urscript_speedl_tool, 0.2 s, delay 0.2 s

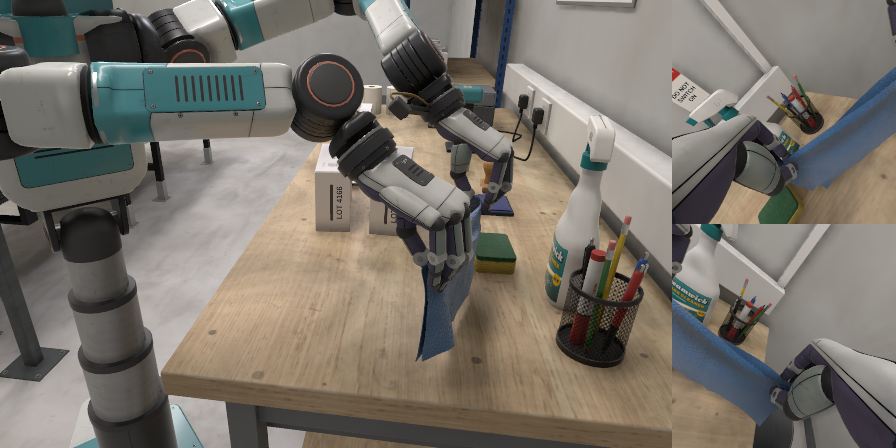R 110 271 460, 13 99 -6, 88 -14 -45, 0, tips 22 42 121, 21 57 122, 4 55 123, -12 56 119, -28 57 107. L 209 271 651, 6 100 -3, -89 7 45, 0, tips 21 -42 121, 21 -58 122, 4 -55 123, -13 -56 119, -28 -57 107. Camera 1319, 0 42 91, 100 0 0

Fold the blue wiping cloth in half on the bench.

speedl(in_tool([-0.003, 0.000, -0.001, 0.00, 0.00, 0.00]), a=5) # right
rq_move(255) # right
set_thumb([0.000, 0.000, 0.000]) # right
set_index([0.000, 0.000, 0.000]) # right
set_middle([0.000, 0.000, 0.000]) # right
set_ring([0.000, 0.000, 0.000]) # right
set_little([0.000, 0.000, 0.000]) # right
speedl(in_tool([0.001, -0.002, 0.000, 0.00, 0.00, 0.00]), a=5) # left
rq_move(255) # left
set_thumb([0.000, 0.000, 0.000]) # left
set_index([0.000, 0.000, 0.000]) # left
set_middle([0.000, 0.000, 0.000]) # left
set_ring([0.000, 0.000, 0.000]) # left
set_little([0.000, 0.000, 0.000]) # left
